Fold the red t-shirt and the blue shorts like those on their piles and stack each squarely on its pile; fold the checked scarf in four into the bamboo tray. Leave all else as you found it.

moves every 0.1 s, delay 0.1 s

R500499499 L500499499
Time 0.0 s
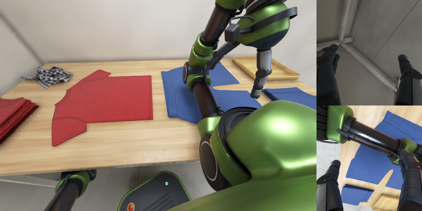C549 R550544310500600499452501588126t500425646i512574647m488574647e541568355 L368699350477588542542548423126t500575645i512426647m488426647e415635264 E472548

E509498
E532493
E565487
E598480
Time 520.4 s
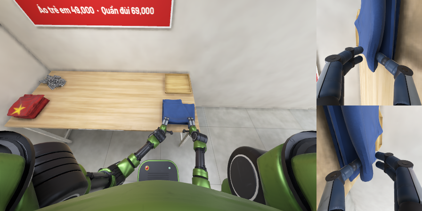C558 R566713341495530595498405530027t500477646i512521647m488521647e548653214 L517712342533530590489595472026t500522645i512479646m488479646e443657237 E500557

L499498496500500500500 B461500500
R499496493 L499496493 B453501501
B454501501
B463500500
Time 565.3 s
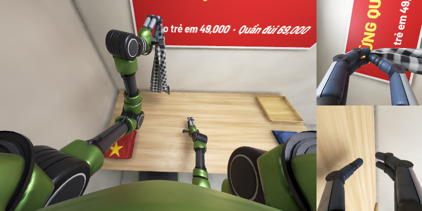C558 R566712341495530595498405530027t500478646i512521647m488521647e548653213 L498548379543477587510597521000t500504641i512494643m488494643e465626304 E500557

hold
hold
hold
hold
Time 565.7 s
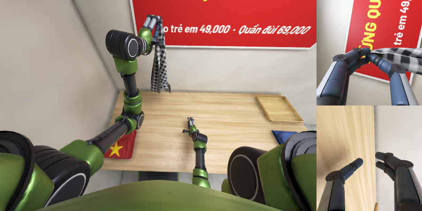C558 R566712341495530595498405530027t500478646i512521647m488521647e548653213 L498548379543477587510597521000t500504641i512494643m488494643e465626304 E500557

hold
hold
hold
hold
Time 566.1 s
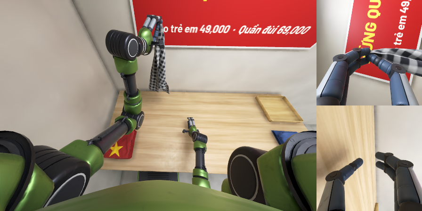C558 R566712341495530595498405530027t500478646i512521647m488521647e548653213 L498548379543477587510597521000t500504641i512494643m488494643e465626304 E500557

hold
hold
hold
hold
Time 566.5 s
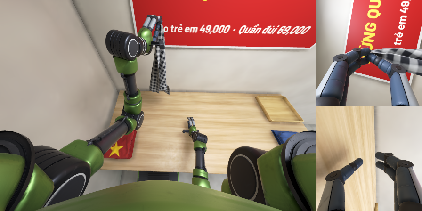C558 R566712341495530595498405530027t500478646i512521647m488521647e548653213 L498548379543477587510597521000t500504641i512494643m488494643e465626304 E500557

hold
hold
hold
hold
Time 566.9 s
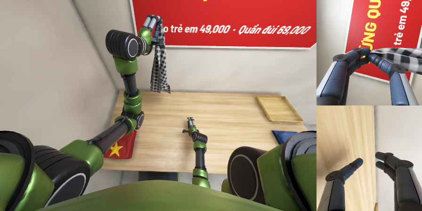C558 R566712341495530595498405530027t500478646i512521647m488521647e548653213 L498548379543477587510597521000t500504641i512494643m488494643e465626304 E500557

hold
hold
hold
hold
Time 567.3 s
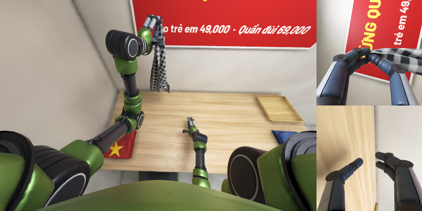C558 R566712341495530595498405530027t500478646i512521647m488521647e548653213 L498548379543477587510597521000t500504641i512494643m488494643e465626304 E500557

hold
hold
hold
hold
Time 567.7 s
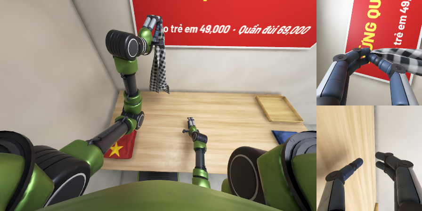C558 R566712341495530595498405530027t500478646i512521647m488521647e548653213 L498548379543477587510597521000t500504641i512494643m488494643e465626304 E500557

hold
hold
hold
hold
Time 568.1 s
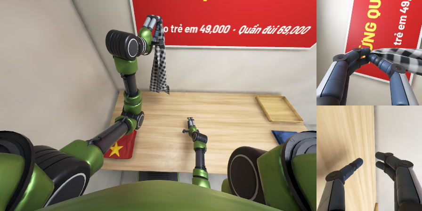C558 R566712341495530595498405530027t500478646i512521647m488521647e548653213 L498548379543477587510597521000t500504641i512494643m488494643e465626304 E500557

hold
hold
hold
hold
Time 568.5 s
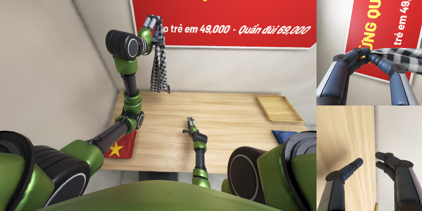C558 R566712341495530595498405530027t500478646i512521647m488521647e548653213 L498548379543477587510597521000t500504641i512494643m488494643e465626304 E500557

hold
hold
hold
hold
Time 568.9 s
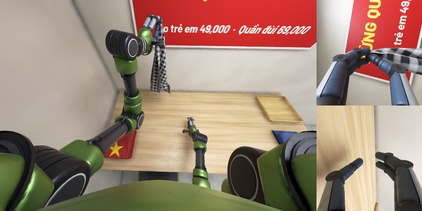C558 R566712341495530595498405530027t500478646i512521647m488521647e548653213 L498548379543477587510597521000t500504641i512494643m488494643e465626304 E500557

hold
hold
hold
hold
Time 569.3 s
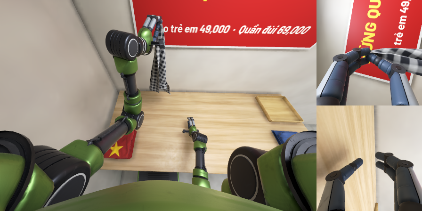C558 R566712341495530595498405530027t500478646i512521647m488521647e548653213 L498548379543477587510597521000t500504641i512494643m488494643e465626304 E500557

hold
hold
hold
hold
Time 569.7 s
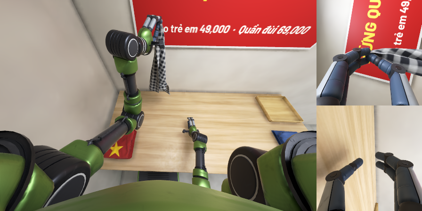C558 R566712341495530595498405530027t500478646i512521647m488521647e548653213 L498548379543477587510597521000t500504641i512494643m488494643e465626304 E500557

hold
hold
hold
hold
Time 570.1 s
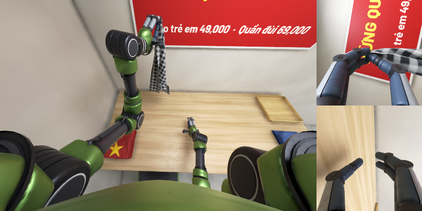C558 R566712341495530595498405530027t500478646i512521647m488521647e548653213 L498548379543477587510597521000t500504641i512494643m488494643e465626304 E500557

hold
hold
hold
hold
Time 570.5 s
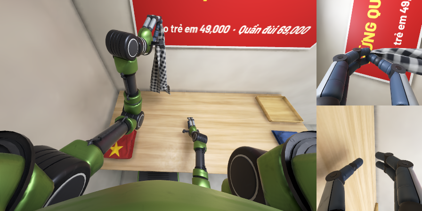C558 R566712341495530595498405530027t500478646i512521647m488521647e548653213 L498548379543477587510597521000t500504641i512494643m488494643e465626304 E500557

hold
hold
hold
hold
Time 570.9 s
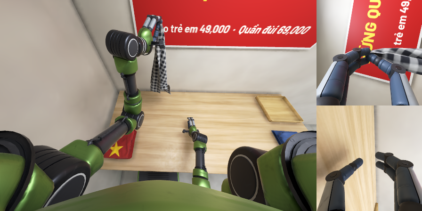C558 R566712341495530595498405530027t500478646i512521647m488521647e548653213 L498548379543477587510597521000t500504641i512494643m488494643e465626304 E500557

hold
hold
hold
hold
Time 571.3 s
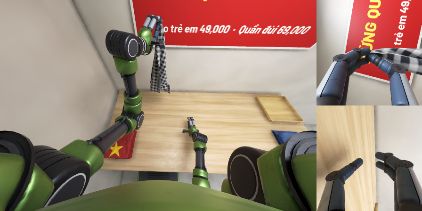C558 R566712341495530595498405530027t500478646i512521647m488521647e548653213 L498548379543477587510597521000t500504641i512494643m488494643e465626304 E500557

hold
hold
hold
hold
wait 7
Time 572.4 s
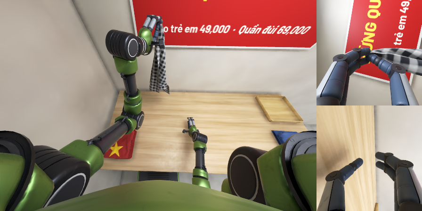C558 R566712341495530595498405530027t500478646i512521647m488521647e548653213 L498548379543477587510597521000t500504641i512494643m488494643e465626304 E500557

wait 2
R498498500500501502500t500499500i500501500m500501500
R497497501499502506500t500493500i500507500m500507500
R495496502499503510500
R493494504498504514500
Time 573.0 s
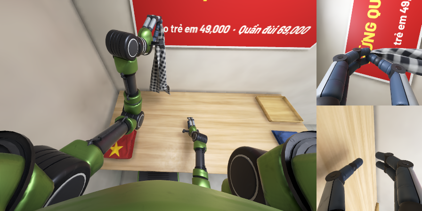C558 R565712341495531595501405531029t500476646i512522647m488522647e548653213 L498548379543477587510597521000t500504641i512494643m488494643e465626304 E500557

R490492505498504518500
R487490506497505521500
R485488506497504523500
R483486506497504524500
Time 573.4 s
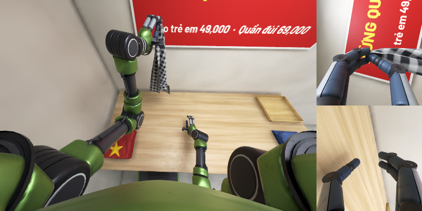C558 R563710342494532595519407533040t500471646i512528647m488528647e548653215 L498548379543477587510597521000t500504641i512494643m488494643e465626304 E500557

R482484507497503525500
R481483506497502525500
R479481506497501525500
R478479505497500525500
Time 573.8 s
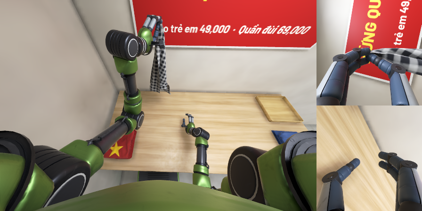C558 R557706345490534594544417535040t500471646i512528647m488528647e549654217 L498548379543477587510597521000t500504641i512494643m488494643e465626304 E500557

R478476505498499525500
R477473504498497525500
R477471504498496525500
R476469503498495525500
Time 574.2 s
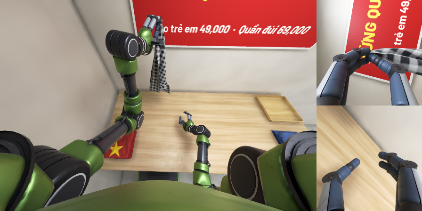C558 R550699346481533592565434537040t500471646i512528647m488528647e549654220 L498548378543477587510597521000t500504641i512494643m488494643e465626304 E500557

R476467501498495524500
R477465500498494524500
R477462498499492524500
R478460497499491524500
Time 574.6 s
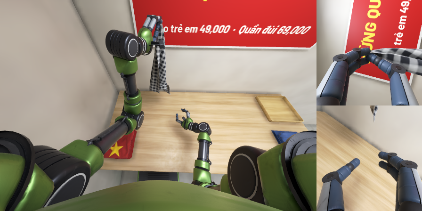C558 R542689347468529590578454542040t500471646i512528647m488528647e550655222 L498548378543477587510597521000t500504641i512494643m488494643e465626304 E500557

R478458495500490523500
R479456493500489523500
R481454491501487522500
R482454489501487521500
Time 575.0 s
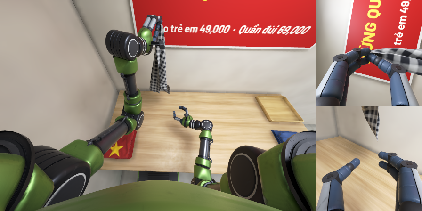C558 R535676346453520586583476551040t500471646i512528647m488528647e550655225 L498548378543477587510597521000t500504641i512494643m488494643e465626304 E500557

R485456487502487520500
R487460487502488517500
R491467488502489514500
R493474490502492510500
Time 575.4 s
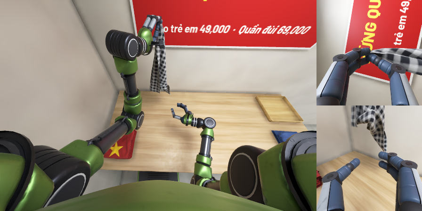C558 R529662342439507579578494562040t500471646i512528647m488528647e551656227 L498548378543477587510597521000t500504641i512494643m488494643e465626304 E500557

R496484493501495506500
R498492496501497503500
hold
hold
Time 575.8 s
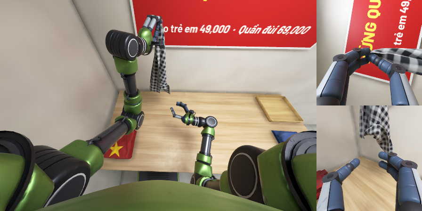C558 R528655340433501574574500567040t500471646i512528647m488528647e551656229 L498548378543477587510597521000t500504641i512494643m488494643e465626304 E500557

hold
hold
R499499499
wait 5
R497496501t500505500i500495500m500495500
R493491503500499500500t500505499i500496499m500496499
